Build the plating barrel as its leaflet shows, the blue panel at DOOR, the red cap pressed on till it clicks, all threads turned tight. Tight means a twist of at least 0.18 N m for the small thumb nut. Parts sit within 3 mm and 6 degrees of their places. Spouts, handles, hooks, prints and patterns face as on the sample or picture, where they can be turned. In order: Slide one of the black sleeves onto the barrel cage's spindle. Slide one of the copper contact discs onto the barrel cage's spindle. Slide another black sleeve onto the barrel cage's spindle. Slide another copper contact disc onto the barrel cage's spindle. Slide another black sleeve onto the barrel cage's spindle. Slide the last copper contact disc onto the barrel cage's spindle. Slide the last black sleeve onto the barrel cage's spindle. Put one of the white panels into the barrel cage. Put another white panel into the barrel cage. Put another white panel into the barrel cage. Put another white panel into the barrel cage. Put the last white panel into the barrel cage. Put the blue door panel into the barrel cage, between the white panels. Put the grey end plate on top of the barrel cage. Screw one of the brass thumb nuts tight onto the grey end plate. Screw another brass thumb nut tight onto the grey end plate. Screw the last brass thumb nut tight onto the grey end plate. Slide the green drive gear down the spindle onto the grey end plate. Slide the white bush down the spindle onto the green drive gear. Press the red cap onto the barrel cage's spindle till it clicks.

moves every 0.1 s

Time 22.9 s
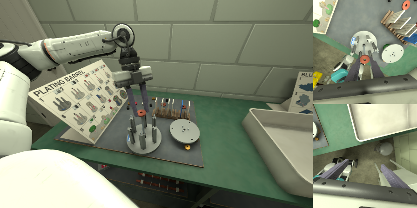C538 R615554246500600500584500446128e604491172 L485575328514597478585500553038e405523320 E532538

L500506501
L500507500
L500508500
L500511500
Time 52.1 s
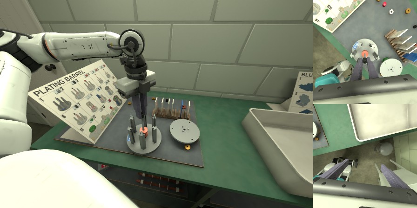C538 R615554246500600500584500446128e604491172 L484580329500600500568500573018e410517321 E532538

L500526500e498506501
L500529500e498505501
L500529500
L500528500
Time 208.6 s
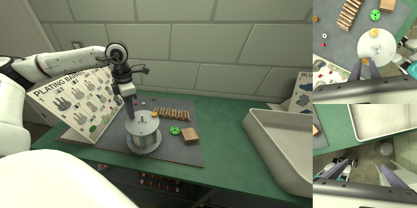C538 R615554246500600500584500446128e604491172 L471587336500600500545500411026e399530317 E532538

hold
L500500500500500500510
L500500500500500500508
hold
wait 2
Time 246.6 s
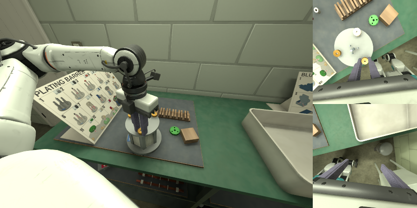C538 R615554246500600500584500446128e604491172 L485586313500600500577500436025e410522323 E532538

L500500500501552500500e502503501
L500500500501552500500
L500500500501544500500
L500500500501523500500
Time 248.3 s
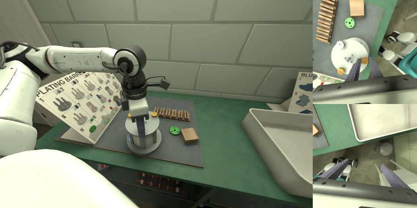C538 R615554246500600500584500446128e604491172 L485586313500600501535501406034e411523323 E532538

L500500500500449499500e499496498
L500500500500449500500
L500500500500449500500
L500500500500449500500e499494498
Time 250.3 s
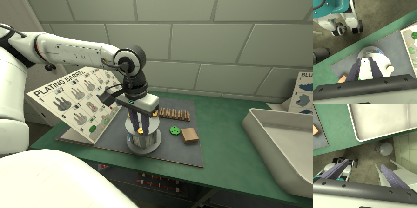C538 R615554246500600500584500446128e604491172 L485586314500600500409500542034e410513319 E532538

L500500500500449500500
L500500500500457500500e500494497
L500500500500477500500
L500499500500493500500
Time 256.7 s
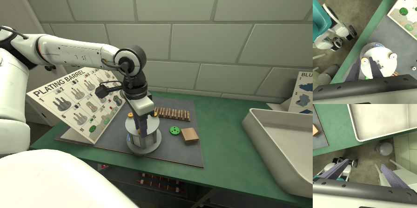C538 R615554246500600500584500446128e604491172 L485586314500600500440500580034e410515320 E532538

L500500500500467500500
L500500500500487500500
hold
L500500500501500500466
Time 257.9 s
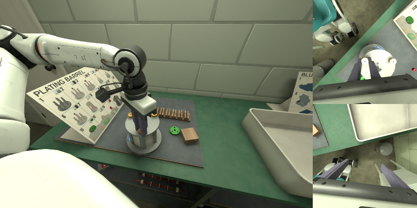C538 R615554246500600500584500446128e604491172 L485586314500600501439499579025e410514320 E532538

L500500500500548500500e499504501
L500500500500551500500
L500500500500551500500
L500500500500551501500
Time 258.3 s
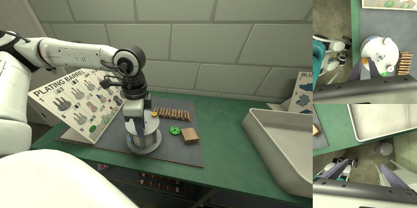C538 R615554246500600500584500446128e604491172 L485586313500600501512499599025e410517321 E532538

L500500500500551501500e501503502
L500500500500551501500
L500500500500551501500
L500500501500551501500e502503502
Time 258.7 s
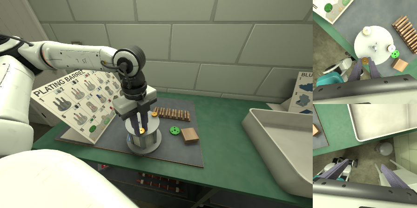C538 R615554246500600500584500446128e604491172 L485587313501600500579499562025e410519321 E532538

L500500501500551501500
L500500501501551501500e502500501
L500500501501552501500
L500500501501552501500
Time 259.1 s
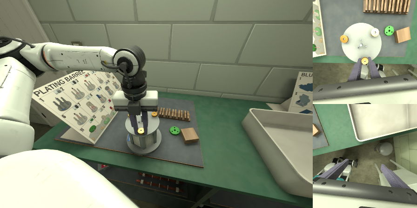C538 R615554246500600500584500446128e604491172 L485587313501600500599499488025e410521322 E532538

L500500501501551501500
L500500501501551501500e502502502
L500500501501551500500
L501500501501551500500
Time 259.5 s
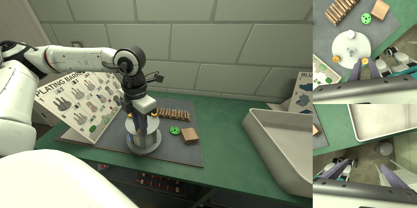C538 R615554246500600500584500446128e604491172 L485587313500600499562499421025e410523323 E532538

L501500501501551500500e502500501
L501500501501550500500
L501500501501534500500
L501500500501513500500
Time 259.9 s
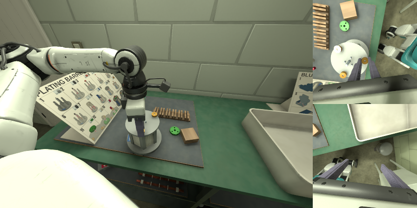C538 R615554246500600500584500446128e604491172 L485587313500600499507499400025e411524323 E532538

hold
hold
L501499500501500500510
L501499500501500500509
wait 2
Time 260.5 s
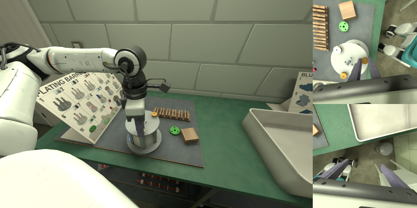C538 R615554246500600500584500446128e604491172 L485587313500600499506499400029e411524323 E532538

hold
L500500500
L499501500501491500500
L499501500500471500500
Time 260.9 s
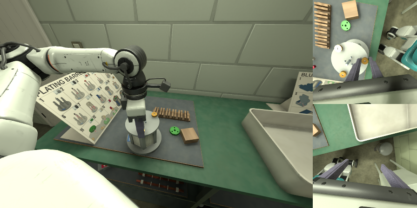C538 R615554246500600500584500446128e604491172 L485587314500600501512501401034e411524323 E532538

L500500500500456499500e499496498
L500500500500450500500
L500500500500449500500
L500500500500449500500e500494498
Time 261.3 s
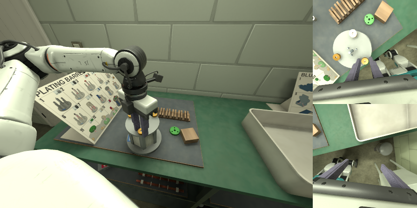C538 R615554246500600500584500446128e604491172 L485587314500600501581500441034e411523323 E532538

L500500500500449500500
L500499500500448499500
L500500500500448499500
L500500500500449500500e501495499
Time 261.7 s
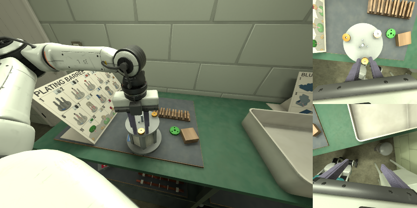C538 R615554246500600500584500446128e604491172 L485586314500600501600500507034e410521322 E532538

L500500500500449500500
L500500500500449499500e498495497
L500500500500449499500
L500500500500449500500
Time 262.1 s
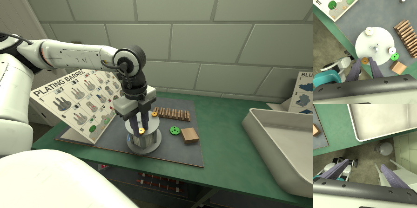C538 R615554246500600500584500446128e604491172 L485586314500600501559499581034e410518321 E532538

L500500500500449500500e500496499
L500500500500449499500
L500500500500449499500e499494497
L500500500500449500500
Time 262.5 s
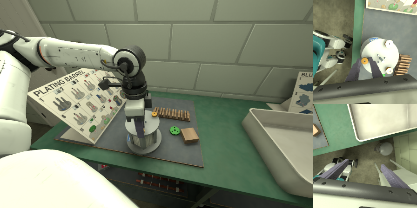C538 R615554246500600500584500446128e604491172 L485586314500600501484499599034e410516321 E532538

L500500500500449500500
L500500500500449500500e500494498
L500500500500457500500
L501500500500477500500
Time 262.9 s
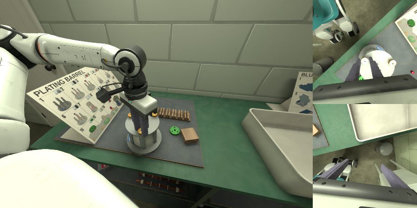C538 R615554246500600500584500446128e604491172 L485586314500600501426499567034e411514320 E532538

L500500500
hold
L500500500500500499466
hold
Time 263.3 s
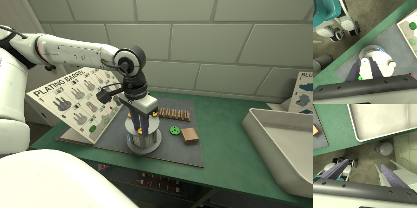C538 R615554246500600500584500446128e604491172 L485586314500600500424500566034e410514320 E532538

hold
hold
hold
hold
L500500500500508501500
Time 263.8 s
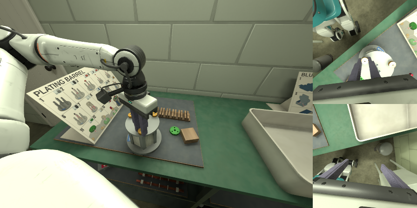C538 R615554246500600500584500446128e604491172 L485586314500600500426500567025e410514320 E532538

L500500500500527501500
L500501500500543501500e501502502
L500501500500549501500
L500501500501549501500
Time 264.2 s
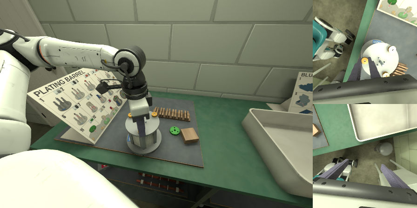C538 R615554246500600500584500446128e604491172 L485587314500600500471500596025e410516320 E532538

L500502500501549501500e500503502
L500502500501549501500
L500502500501549501500
L500503501501549500500
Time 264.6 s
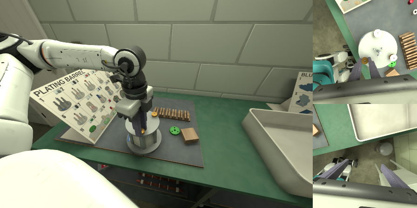C538 R615554246500600500584500446128e604491172 L485587313500600500552500585025e410518321 E532538

L500503501501549500500e501502501
L500503501501550500500
L500504501501550500500
L500504501501544500500
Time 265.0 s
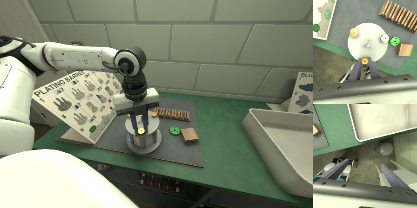C538 R615555247500600500584500446128e604491172 L485587314500600500594500535025e410520322 E532538

L500504501501530500500
L500504501501520500500e500500500
L500504501501516500500e500498499
L500504501501515500500
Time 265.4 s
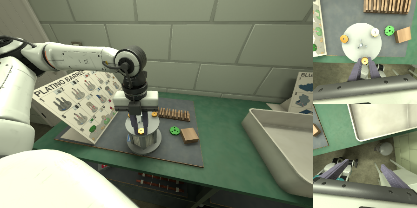C538 R615554246500600500584500446128e604491172 L485587314500600500600500495025e410520322 E532538

L500504501501515500500
L500504501501515500500
L500504501501515500500
L500504501501515500500
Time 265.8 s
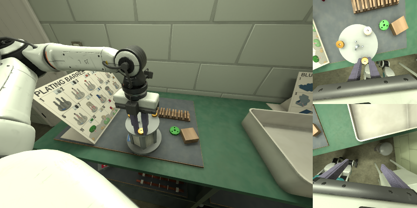C538 R615554246500600500584500446128e604491172 L485587314500600500596500472025e411521322 E532538

L500504501501516500500
L500504501501516500500
L500504501501516500500
L500504501501516500500
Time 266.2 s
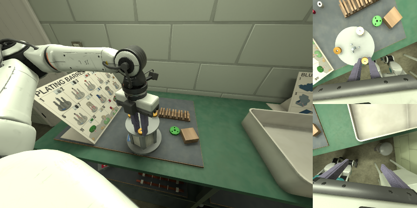C538 R615554247500600500584500446128e604491172 L485587314500600500587500450025e411522323 E532538

L500504501501516500500
L501504501501516500500
L501504501501517500500e498499500
L501504501501515500500
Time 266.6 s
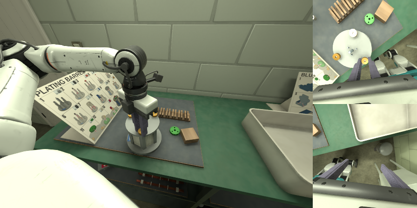C538 R615554247500600500584500446128e604491172 L485587314500600500573500432025e411522323 E532538

L500500501500500500500
hold
hold
L500500500
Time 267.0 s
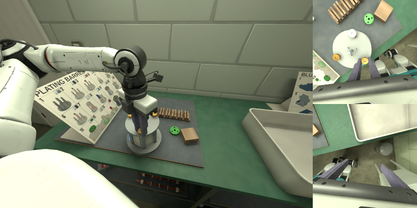C538 R615554246500600500584500446128e604491172 L485587314500600500574500433025e411522323 E532538

hold
hold
hold
L500501500500501500500
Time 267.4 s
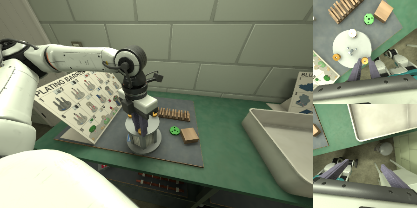C538 R615554246500600500584500446128e604491172 L485587314500600500574500433025e411522323 E532538

L500502500500504500500
L500503500500507500500
L500504500500509500500
hold
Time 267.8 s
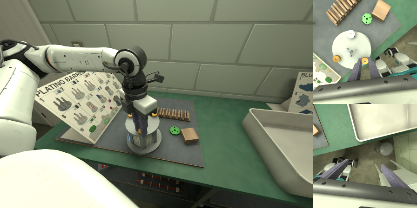C538 R615554247500600500584500446128e604491172 L485587314500600500570500429025e411522323 E532538

L500504500500504500500
hold
hold
L500500501500500500500
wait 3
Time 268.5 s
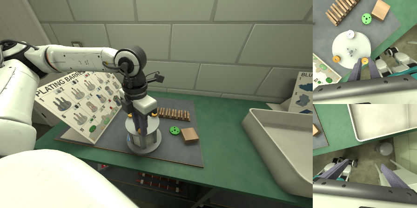C538 R615554246500600500584500446128e604491172 L485587314500600500570500428025e411522323 E532538

L500500500
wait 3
L500500500500500500510
L500500500500500500509
hold
hold
L500499500
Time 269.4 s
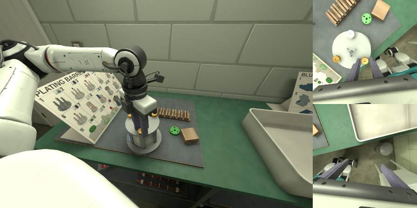C538 R615554246500600500584500446128e604491172 L485587314500600500570500428035e411522323 E532538

L500495500500502500500
L503490500500501500538
L514484499500493500500
L527482498500484500500
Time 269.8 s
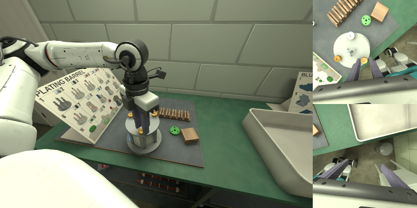C538 R615554246500600500584500446128e604491172 L488582313500600500572500430036e414520324 E532538

L539491499500476500500
L545502502500470500500e544484509
L544507507500468500500e542488507
L540507514500468499500e537494505
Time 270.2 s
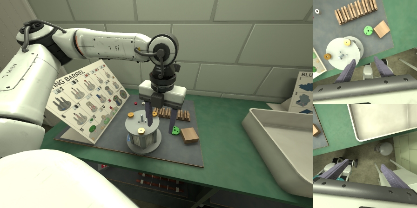C538 R615554246500600500584500446128e603491172 L506581314499600500594501466072e432513327 E532538

L535510522500468499500e530499504
L530514529500469499500e525501503
L524519535501470499500
L519525538501471499500
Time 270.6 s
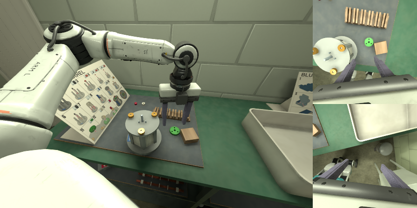C538 R615554246500600500584500446128e604491172 L520587326499600499599501514072e445514329 E532538

L514534536501475499500
L509540531501481499500
L505542521501487499500
L502540513501492500500
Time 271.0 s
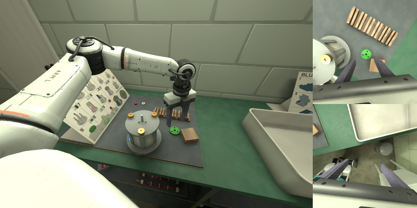C538 R615554246500600500584500446128e604491172 L525603338500600499590500543072e451522331 E532538

L501530506
L500518502e502506501
L500508501500500499500
hold
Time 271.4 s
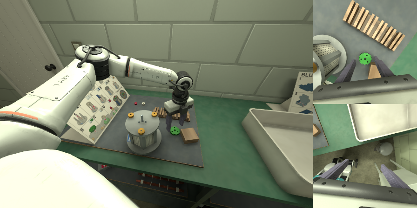C538 R615554246500600500584500446128e604491172 L525612340500600500589500546072e453526332 E532538

hold
hold
L500503499501501500500
L501508498501502500500
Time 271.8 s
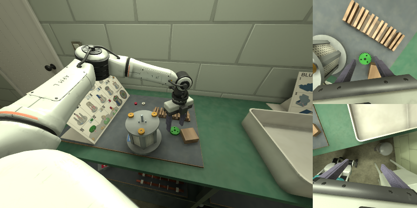C538 R615554246500600500584500446128e604491172 L525612340500600500589500545072e453526332 E532538

L501514498
L501517500
L500515500
L500509500
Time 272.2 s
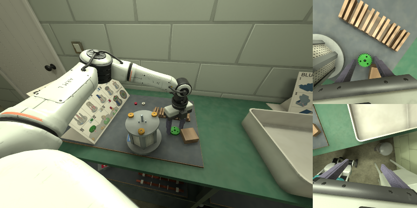C538 R615554246500600500584500446128e604491172 L525619340500600501590500544072e454529332 E532538

L500504500
hold
hold
L500500500500500500475
hold
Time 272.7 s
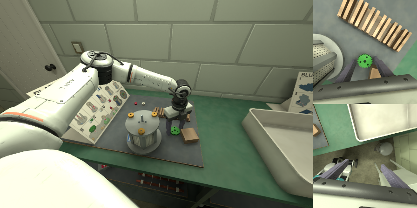C538 R615554246500600500584500446128e604491172 L525620340500600501590500544071e454530332 E532538

hold
hold
hold
hold
hold
L500500500500500500490
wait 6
L500494500
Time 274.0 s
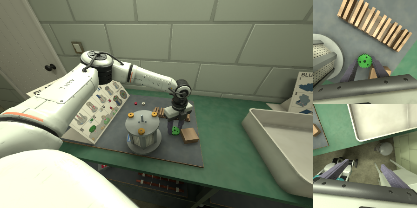C538 R615554246500600500584500446128e604491172 L525620340500600500590500544054e454530332 E532538

L500486500
L500474500
L499464499e496482497
L497456499e494476495
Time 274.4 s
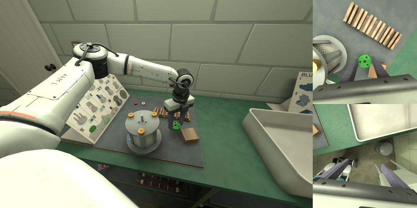C538 R615554246500600500584500446128e604491172 L525607339500600501590499544054e452524332 E532538

L495452498
L491452497
L485454496499499501500
L478457495499498501500
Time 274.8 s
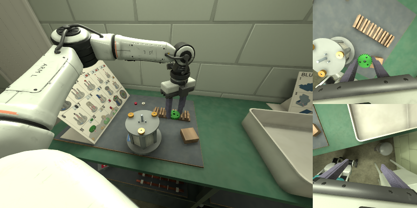C538 R615554246500600500584500446128e604491172 L520586338500600500589500545054e446515329 E532538

L472462493500497500500
L465470490500497500500
L459479489500497501500
L455485488499496501500e458497489
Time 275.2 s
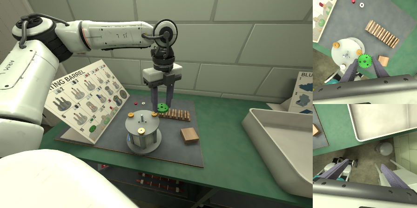C538 R615554246500600500584500446128e604491172 L506574335500600501587499548054e431511326 E532538

L454490488499496501500
L457497489499497501500
L463504490500497501500
L476510494
